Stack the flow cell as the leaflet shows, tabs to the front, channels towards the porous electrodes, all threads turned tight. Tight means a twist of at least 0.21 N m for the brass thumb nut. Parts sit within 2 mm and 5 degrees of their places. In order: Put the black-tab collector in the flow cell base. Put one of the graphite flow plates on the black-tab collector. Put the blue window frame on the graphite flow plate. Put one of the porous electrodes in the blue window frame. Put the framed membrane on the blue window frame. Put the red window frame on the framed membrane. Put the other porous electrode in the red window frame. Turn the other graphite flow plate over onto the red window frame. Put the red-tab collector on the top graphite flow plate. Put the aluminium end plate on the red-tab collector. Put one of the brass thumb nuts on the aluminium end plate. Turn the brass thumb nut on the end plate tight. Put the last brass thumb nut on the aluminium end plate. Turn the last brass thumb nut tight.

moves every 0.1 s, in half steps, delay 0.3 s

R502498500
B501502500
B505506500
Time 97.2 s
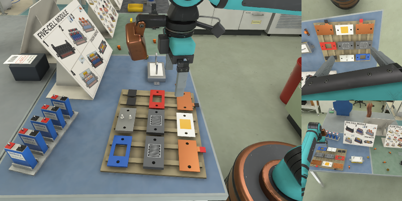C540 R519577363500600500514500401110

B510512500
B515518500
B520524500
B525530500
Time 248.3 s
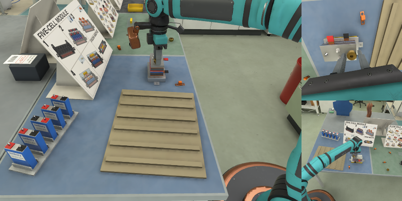C540 R511611447500600500539500408035

R502496498500376500500
R502498498500376500500
R502498498500374500500
R502498498500380500500
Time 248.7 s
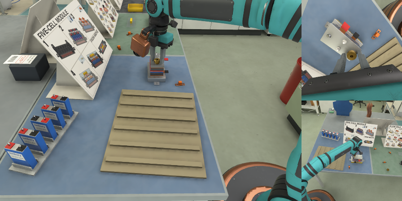C540 R511611447500600500592500461035

R502496498500412500500
R502496498500452500484
R502496498500486498500
R502498498500510498500
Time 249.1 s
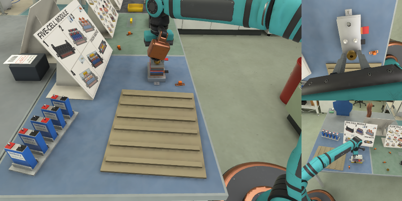C540 R511611447500600500595500530035

R502498498500550500500
R502498498500590500500
R502498498500616500492
R502498498500624500500
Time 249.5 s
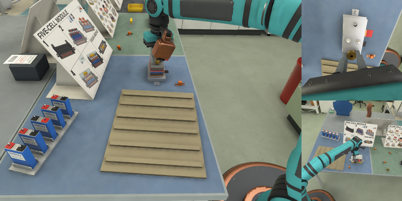C540 R511611447500600500596500529026

R502498498500626500500
R502498498500626500500
R502498498500626500500
R502498498500626500500
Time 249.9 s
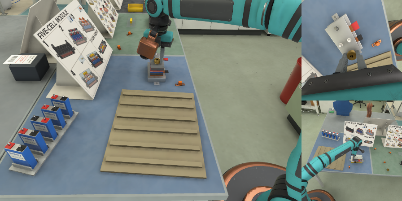C540 R511611447500600500591500458025

R502498498500626500500
R502498498500626500500
R502498498500626500500
R502498498500626500500
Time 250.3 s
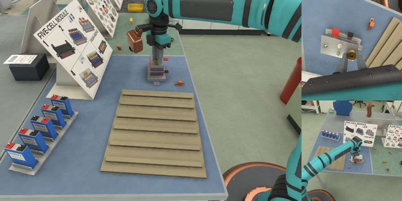C540 R511611447500600500535500406025

R502498498500626500500
R502498498500626500500
R502498498500626500500
R502498498500626500500
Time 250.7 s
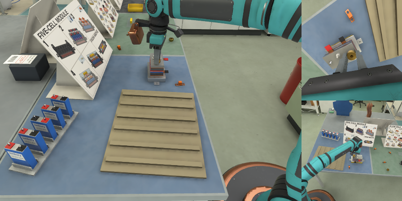C540 R511611447500600500460500408025

R502498498500626500500
R502498498500626500500
R502498498500626500500
R502498498500626500500
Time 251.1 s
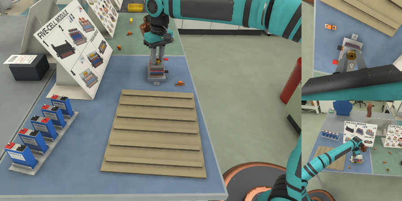C540 R511611447500600500407500462025

R502498498500626500500
R502498498500624500500
R502498498500624500500
R502498498500626500500
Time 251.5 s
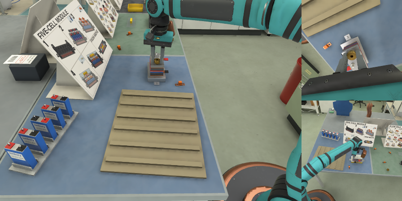C540 R511611447499600500407500537025

R502498498500626500500
R502498498500626500500
R502498498500626500500
R502498498500620500500
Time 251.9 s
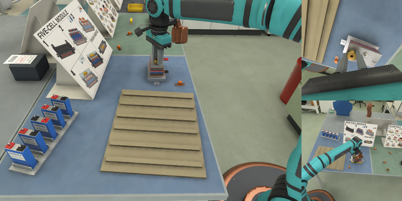C540 R511611447500600500459500591025

R502498498500588500500
R502498498500550500500
hold
hold
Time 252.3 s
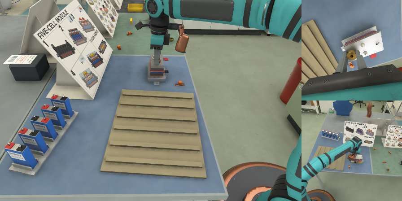C540 R511611447500600500529500596025

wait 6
R502498498500496500510
R502498498500486500500
R502498498500450500500
R502498498500412500500
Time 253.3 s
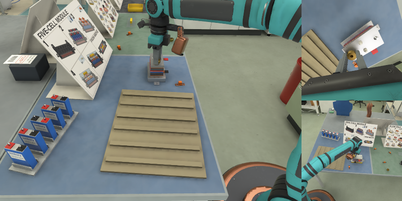C540 R511611447500600500536500593025

R502498498500384500500
R502500498500376500500
R502498498500374500500
R502498498500374500500
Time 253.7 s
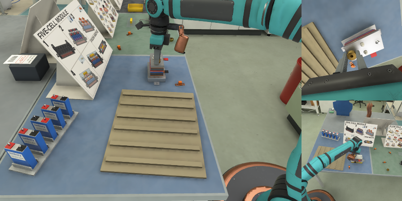C540 R511611447500600500503500600031

R502496498500374500500
R502496498502374500500
R502496498502374500500
R502496498502374500500
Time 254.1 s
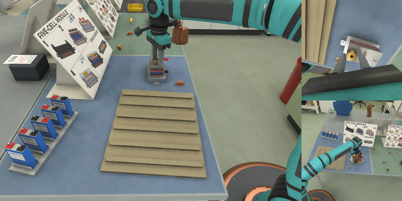C540 R511612447500600500440500580035

R502498498500374500500
R502498498500374500500
R502498498500374502500
R502496498500374502500
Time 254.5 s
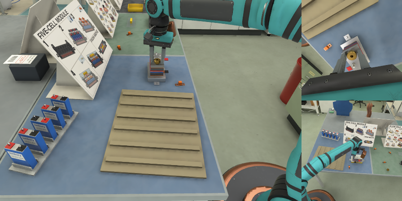C540 R511612447500600500401500515035

R502496498500374502500
R502496498500374500500
R502498498500374500500
R502496498500374500500
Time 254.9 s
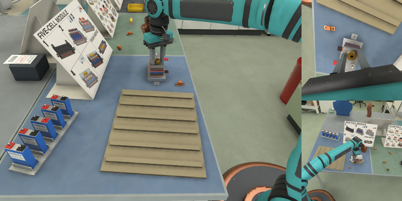C540 R511612447500600500418500442035

R502496498500376500500
R502496498500376500500
R502498498500374500500
R502498498500374500500
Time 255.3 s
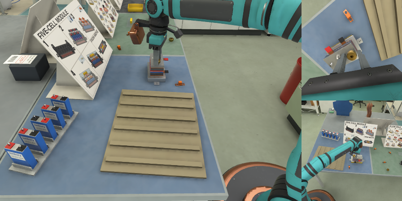C540 R511612447500600500492500400035

R502498498498374500500
R502496498498374500500
R502496498498374500500
R502496498500374500500
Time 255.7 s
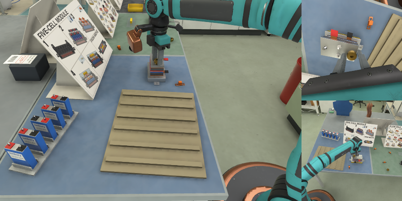C540 R511612447500600500563500422035

R502498498500376500500
R500498498500382500500
R500498498500412500500
R502496498500450500484
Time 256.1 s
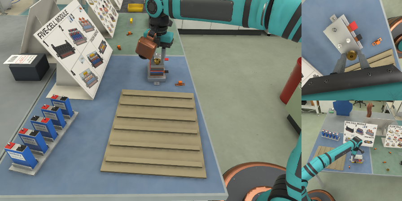C540 R511612447500600500599500488035

R502496498500486500500
R502496498500510500500
R502496498500550500500
R502496498500590500500
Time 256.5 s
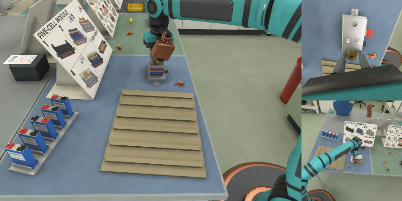C540 R511612447500600500593500537027

R502496498500618500490
R502496498500624500500
R502496498500624500500
R502496498500626500500
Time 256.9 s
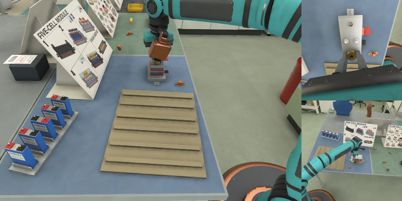C540 R511612447500600500600500504027

R502496498500626500500
R502496498500626500500
R502496498500626500500
R502496498500626500500
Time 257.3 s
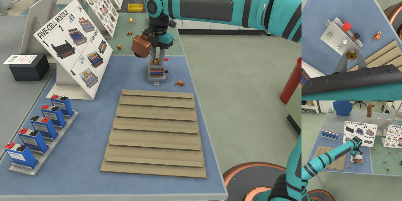C540 R511612447500600500575500433027

R502496498500626500500
R502496498500626500500
R502496498500626500500
R502496498500626500500
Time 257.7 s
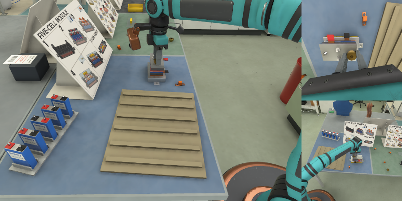C540 R511612447500600500517500401027

R502496498500626500500
R502496498500626500500
R502496498500626500500
R502496498500626500500
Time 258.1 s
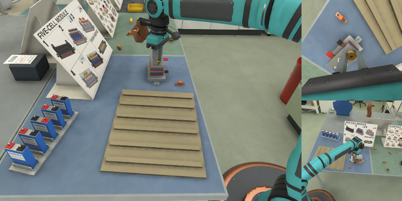C540 R511612447500600500443500418027

R502496498500626500500
R502496498500626500500
R502496498500626500500
R502496498500624500500
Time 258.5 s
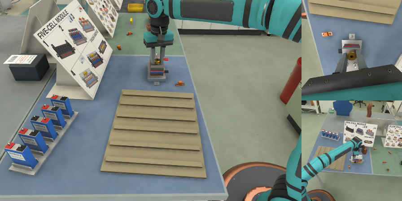C540 R511612447500600500400500490027

R502496498500624500500
R502496498500626500500
R502496498500626500500
R502496498500626500500
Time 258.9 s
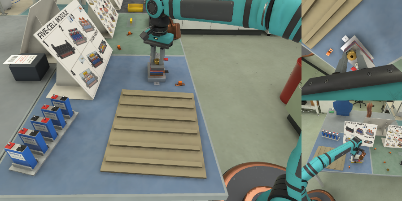C540 R511612447500600500421500562027

R502496498500626500500
R502496498500620500500
R502496498500586500490
R502496498500544500500
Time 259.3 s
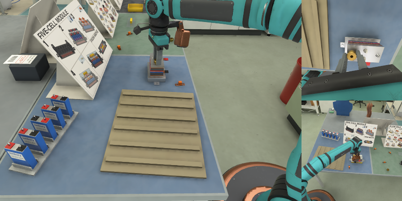C540 R511612447500600500486500599027

R502496498500494500500
hold
hold
hold
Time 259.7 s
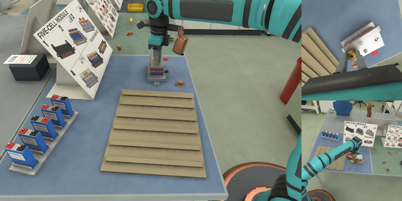C540 R511612447500600500533500595025

hold
R502496498500498500510
hold
hold
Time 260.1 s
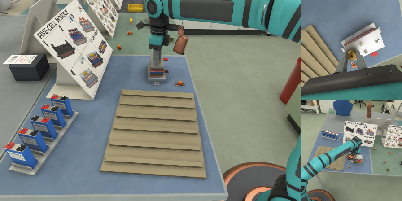C540 R511612447500600500526500596025

hold
R502498498500494500500
R502498498500462500500
R502498498500422500500
R502498498500390500500
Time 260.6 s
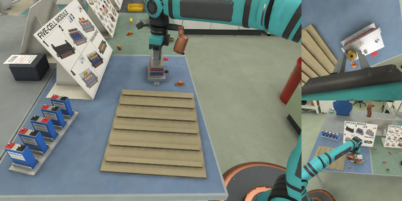C540 R511612447500600500525500597035

R500498498500380502500
R500496498502378502500
R502496498502378502500
R502496498502378500500
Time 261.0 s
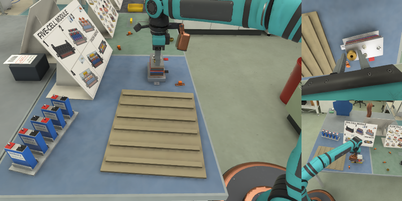C540 R511612447500600500479500598035

R502498498500382500500
R502498498500416500500
R502496498500456500500
hold
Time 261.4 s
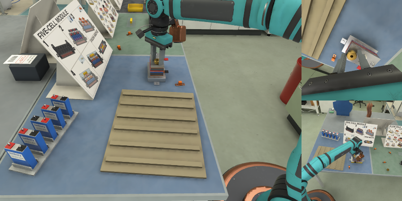C540 R511612447500600500418499558035

R502496498502498500484
hold
hold
hold
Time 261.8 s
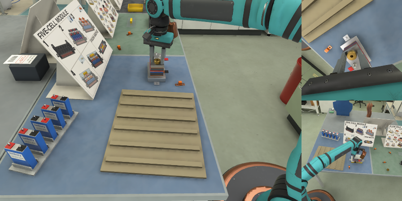C540 R511612447500600500405500532035

R502498498500502500492
R502498498500508500500
R502498498500516500500
R502498498500524500500
R502498498500526500500
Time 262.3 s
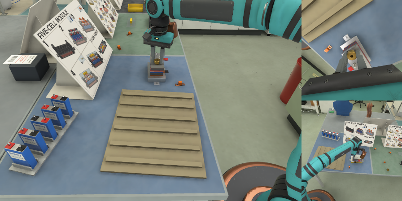C540 R511612447500600500405500533026

R502498498500520500500
hold
hold
hold
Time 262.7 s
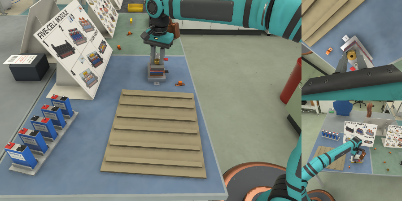C540 R511612447500600500410500544027

R502498498500510500500
R502498498500518500500
R502498498500526500500
R502498498500526502500
hold
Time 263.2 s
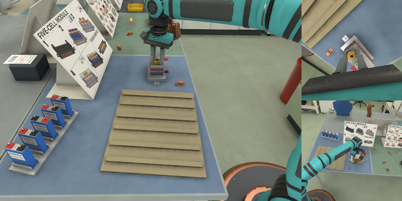C540 R511612447500600500412500548027

hold
hold
R502496498500510500500
R502496498500518500500
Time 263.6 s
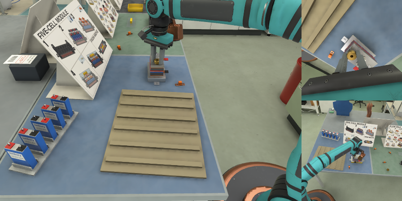C540 R511612447499600500418499558027

R502496498500526500500
R500496498500524500500
R500498498500518500500
hold
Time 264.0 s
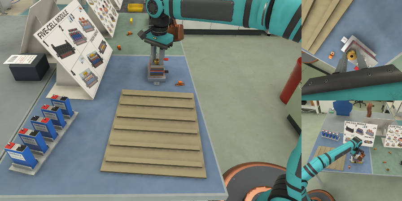C540 R511612447499600500421500562027

R502498498
hold
hold
R502498498502526500500
